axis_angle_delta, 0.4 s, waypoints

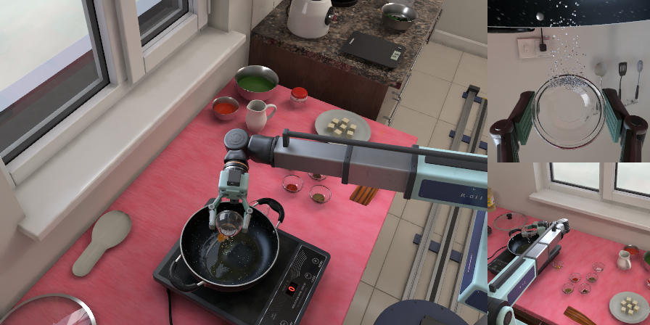R 685 334 212, -39 91 -18, -92 -39 0, 65. Camera 415 871 1095, 28 -61 -74, -88 -47 6

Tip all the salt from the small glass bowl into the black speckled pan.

position: 0.4 -0.9 2.5; rotation: 0.92 0.40 0.00 17.4; gripper: 5.6
